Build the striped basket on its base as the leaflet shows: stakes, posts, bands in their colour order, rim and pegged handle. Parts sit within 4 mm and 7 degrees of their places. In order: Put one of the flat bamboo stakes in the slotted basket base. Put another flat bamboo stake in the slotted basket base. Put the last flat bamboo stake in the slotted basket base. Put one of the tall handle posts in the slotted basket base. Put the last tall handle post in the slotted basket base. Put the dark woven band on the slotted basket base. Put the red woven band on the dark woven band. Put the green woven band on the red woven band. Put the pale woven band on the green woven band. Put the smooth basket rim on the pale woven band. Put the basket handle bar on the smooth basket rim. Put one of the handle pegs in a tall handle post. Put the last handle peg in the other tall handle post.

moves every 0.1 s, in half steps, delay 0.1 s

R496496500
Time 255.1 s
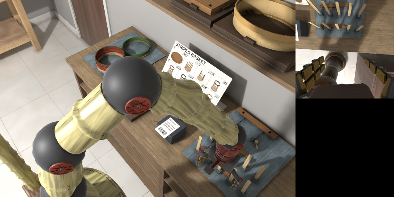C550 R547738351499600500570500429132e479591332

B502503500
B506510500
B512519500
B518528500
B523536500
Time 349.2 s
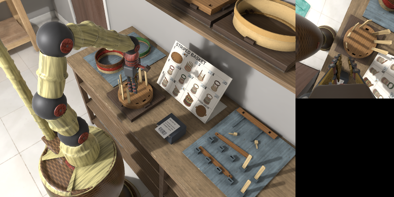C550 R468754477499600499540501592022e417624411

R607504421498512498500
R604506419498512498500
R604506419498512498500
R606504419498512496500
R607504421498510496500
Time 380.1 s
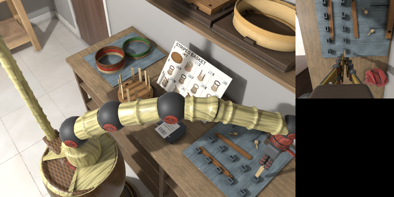C550 R607760374500600500578500562004e503675386

R420462580500520500500
R408484592500524500500
R408494592502524502500
R408496592502524502500
R408496592502524502500
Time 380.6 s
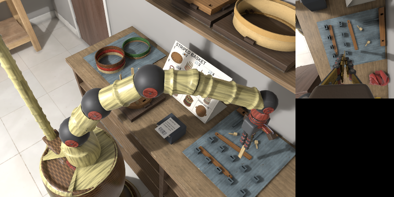C550 R587751395501600499589499547004e485652396

R406496592502524502500
R406496592502524502500
R406494594502526500500
R406496594502526500500
R406496594502524502500
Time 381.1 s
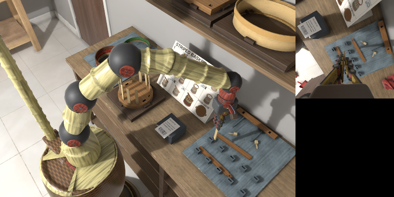C550 R562751420502600500597498524004e466639406

R408496592502524502500
R408496594500524502500
R408496594502524502500
R408496594502524502500
R406496594502524502500
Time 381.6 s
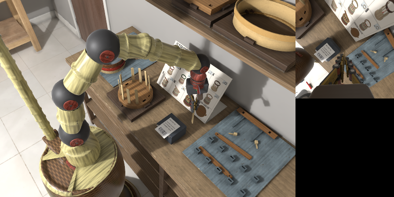C550 R537751445502600499600498501004e449632413

R406496594502524502500
R408496594502524500500
R408496594502524500500
R408498594502524502500
R410504594504522502500
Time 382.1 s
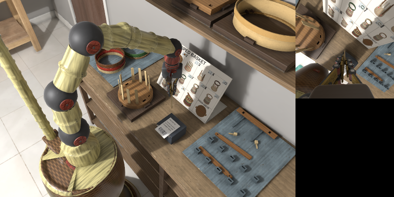C550 R511751470503600498598497479004e436628419

R412510590504518502500
R420516582502512502500
R433520569502506502500
R452518548
R471512529
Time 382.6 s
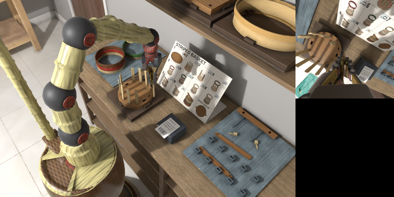C550 R489755493503600498593497465004e430629426

R488504511502500502500
hold
R502496498
hold
hold
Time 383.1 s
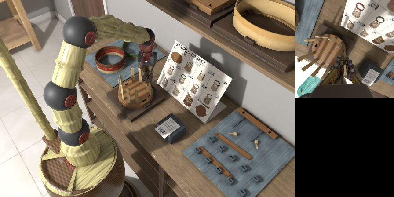C550 R485757497502600499593498464004e430630428

hold
R496498498
R494500500
R492502500
R492504500
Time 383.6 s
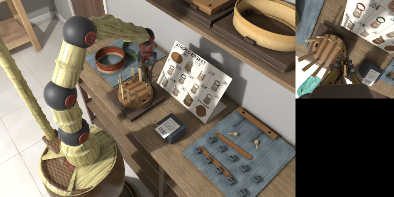C550 R484757498502600499593498464004e430630429

R492506500
R494506500
R498508498
R500508496
R500508496
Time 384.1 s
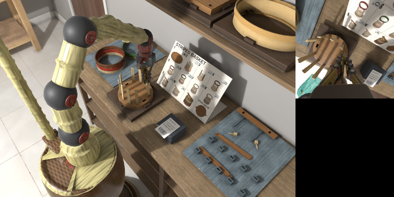C550 R483760498502600499593498464004e430631430

R500508498
R500508498
R500508498
R500508498
R500508496
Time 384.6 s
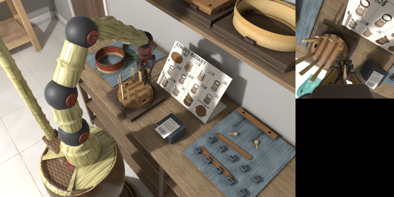C550 R483763498502600499593498464004e431631431

R500508496
R500508498
hold
hold
hold
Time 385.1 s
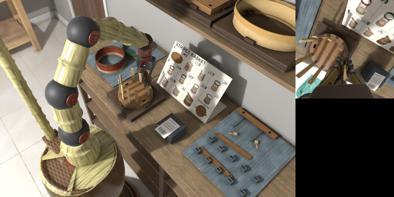C550 R483765498502600499593498464004e432632432

R500498496500500500516
hold
hold
hold
hold
hold
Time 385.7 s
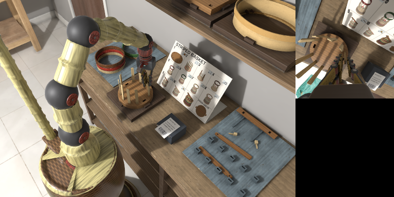C550 R483766498502600499593497464017e432632432

R500490498
R500476498
R502458496502502500514
R506442492502504500500
R523444481502514502500
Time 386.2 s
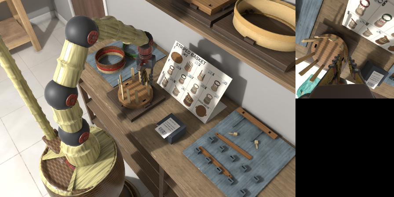C550 R483761498502600499593498464022e431631430

R556470459502534502500
R583498440504550502500
R595518432504556500500
R599526429504560498500
R597532430502562496500
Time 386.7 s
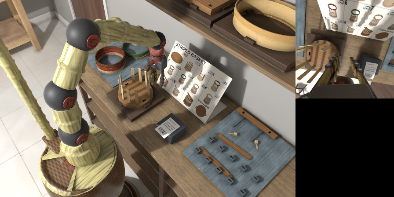C550 R502757486501600502572501431036e438631425

R595534432502562494500
R595536430500562494500
R597534430500560492500
R595536430500560492500
R597534432500562494500
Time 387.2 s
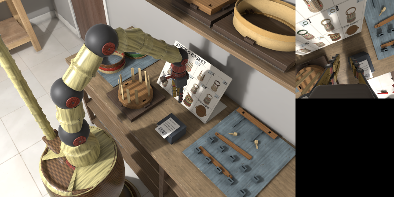C550 R526766469505600502528500404036e449635424

R597534432500562494500
R597536430500562492500
R597536430498560492500
R597534430498560494500
R597534430496562494500
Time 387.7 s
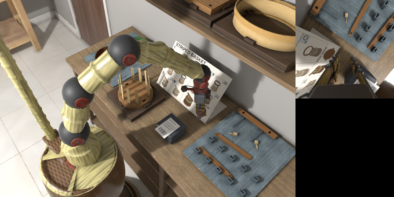C550 R552776451509600497471500404036e467645421

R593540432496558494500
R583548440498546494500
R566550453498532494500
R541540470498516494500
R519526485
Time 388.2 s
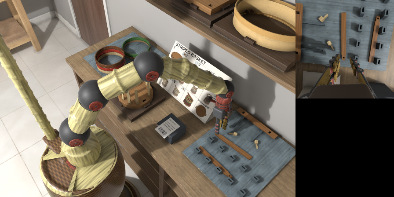C550 R577788434508599491431499428036e486661418

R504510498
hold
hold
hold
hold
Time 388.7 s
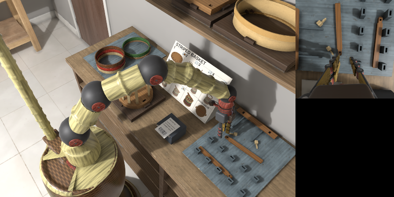C550 R579792432510599490429500429036e489664418

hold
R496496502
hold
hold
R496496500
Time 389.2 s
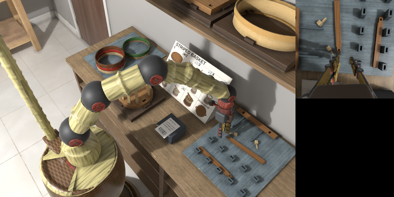C550 R579792432510599490429500429036e489664418

hold
R498496500500500500492
R508490496
R521482487
R545480476500500498500
R565486467498500498500
R559500471
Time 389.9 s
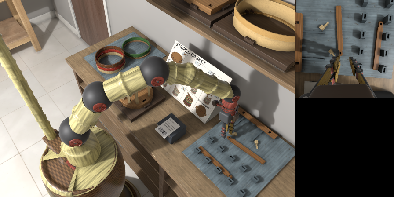C550 R585790430510599490429500429030e491666417

R535514482
R514512491
hold
Re508498504
hold
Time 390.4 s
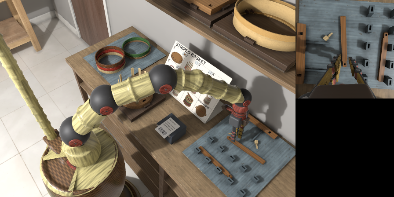C550 R594792425510599489429499429028e497672415

hold
R504504498498500498504
R506510496498500496500
R504518496
R500522498
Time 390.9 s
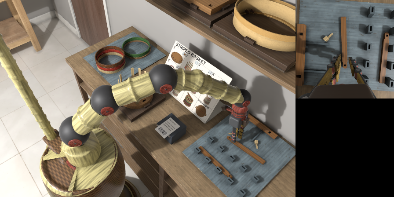C550 R595794425511599488429500429028e498673415

R496526500
R496522500
R496514500
R498506500
hold
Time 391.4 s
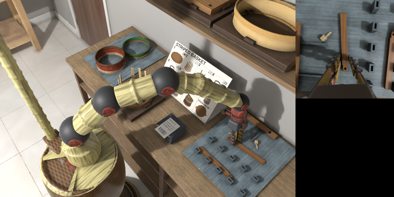C550 R596800425512599488429500429032e499676416

hold
R496502500498500500468
hold
hold
hold
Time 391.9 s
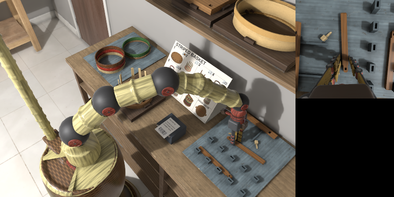C550 R596800425512598488429500429032e500677416

hold
hold
hold
hold
hold
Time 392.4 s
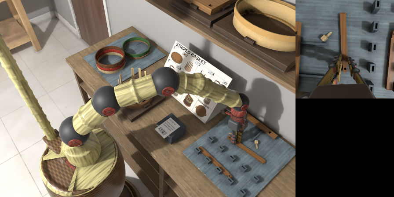C550 R596800425512598488429500429021e500677416

hold
R494484496
R494464496
R496442500
R494428502
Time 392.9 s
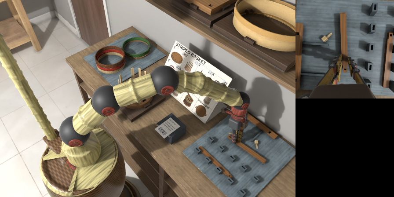C550 R596796425512598488429500429021e499675416

R486414505504500504500
R470402509508502508500
R435410519515504515500
R403424530523504523500
R386440539529504529500
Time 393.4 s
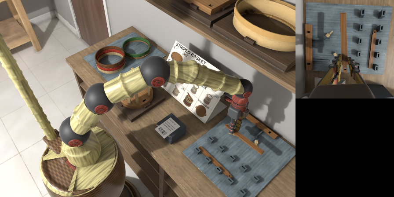C550 R586774428505600496428501430021e490661414

R378448542531504531500
R376454542531502533500
R376452542533502533500
R376452542536504534500
R376452542538504534500
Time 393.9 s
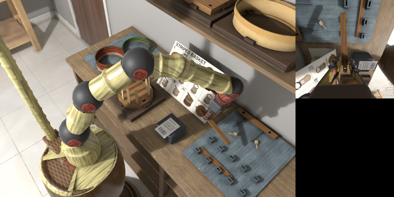C550 R553761439479595524426501433021e477647409

R376452542538502536500
R376450540540502536500
R376450542542502536500
R378452544542502536500
R380460553542502536500
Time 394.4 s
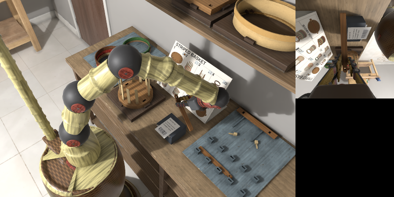C550 R520748450454570555424501435021e467640404

R385468563542502536500
R393478577542500536500
R402488587542500536500
R410498594535500530500
R418502594525502521500
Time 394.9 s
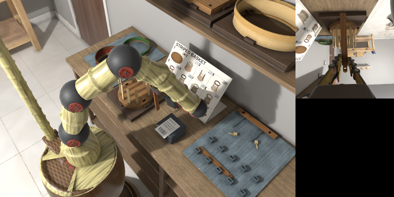C550 R492742470439528574423500436021e467642406

R422502590515502511500
R424502588
R426502587
R426502585
R428502585
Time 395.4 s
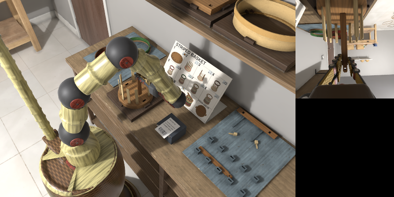C550 R472744494438517576423500437021e464644419

R428504585
R433504579
R443506567
R456506548
R469504533
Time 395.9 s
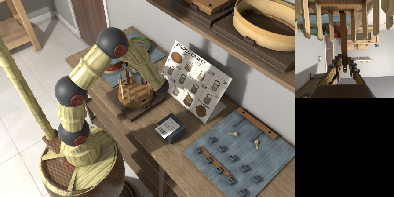C550 R454746516438517576423500437021e454644432

R485502515
hold
hold
hold
hold
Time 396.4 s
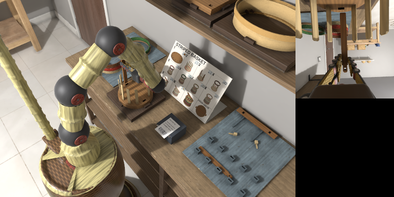C550 R452746519438517577422500437021e454644434

hold
hold
R502496496
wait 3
R500500498
R502504500
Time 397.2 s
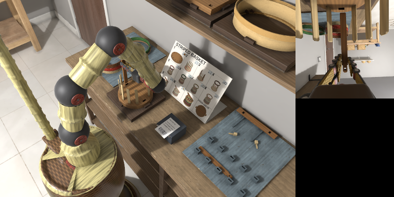C550 R452746519438517577422500437021e454644434

R502506502
R502506502
R502506500
R500508498
R500508498
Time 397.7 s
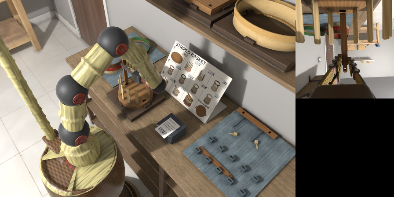C550 R453749519438517577422500437021e455646435

R500508498
R500508498
R500508496
R500506496
R500508498
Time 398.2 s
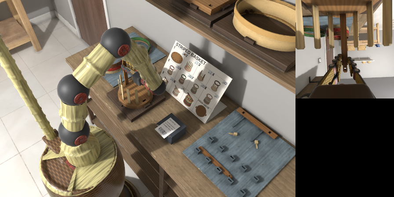C550 R453752519438517577422500437021e457648436

R500508498
R500508498
R500508496
R500508496
R498508496
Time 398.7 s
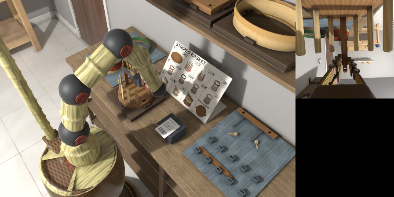C550 R453755519438517577422500437021e459650438

R498506498
hold
R500496498
hold
hold
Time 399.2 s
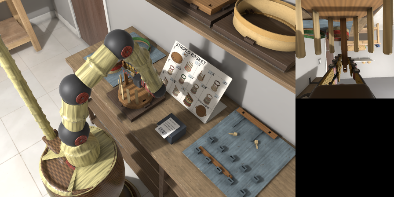C550 R453756520438517577422500437021e459651438

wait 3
R498496498500500500516
hold
hold
R500498496
hold
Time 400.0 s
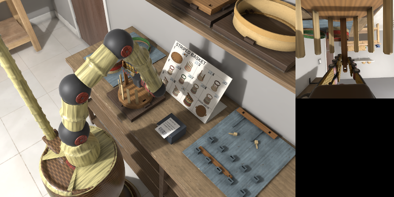C550 R453756520438517577422500437021e459650438

hold
R500496498
hold
R504494492
R513492479
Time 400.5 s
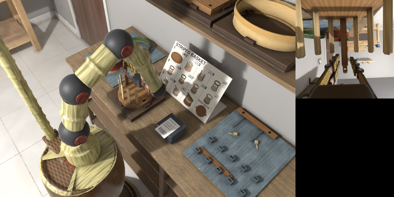C550 R453756519438517577422500437037e459650438

R528484463
R544470444
R557464427494500496495
R570474415485500489500
R582490406479498483500
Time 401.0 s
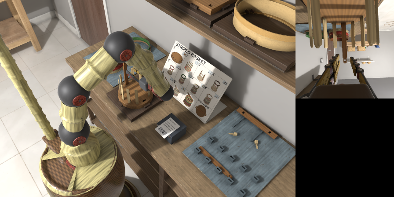C550 R464751506439521576422500438037e461647429

R588508404473498479500
R588520404471500477500
R586528404471500475500
R586532402469500475500
R586534404469498475500
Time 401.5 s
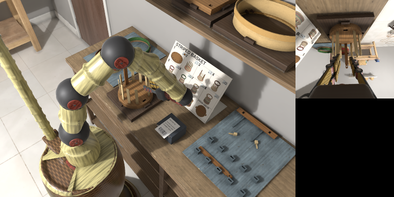C550 R488755480446550568422500438032e461640415

R588534404469498475500
R588534404469500475500
R586534404471500475500
R584534404471500477500
R586534404469500477500
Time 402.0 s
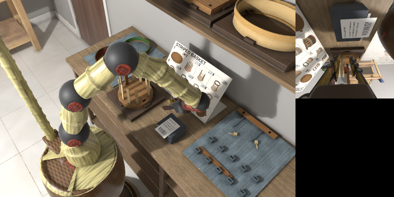C550 R511765454459576551422500438032e464640407

R586532404469500475500
R586532404471500475500
R586532404471500477500
R586532404469500477500
R586532404469500475500
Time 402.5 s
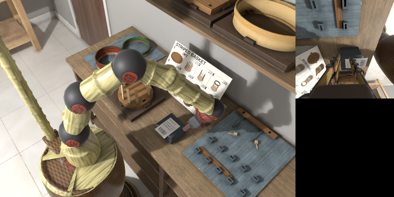C550 R535775428476592529422499438032e471644402

R586532404471500475500
R586530404471500475500
R582534408473500477500
R574544419477500481500
R559548435483500487500
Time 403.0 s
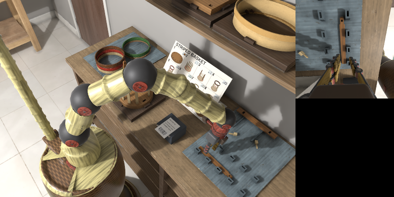C550 R558785403495600506421500438032e479650398

R536540460490500490500
R515524481
R504508494
hold
hold
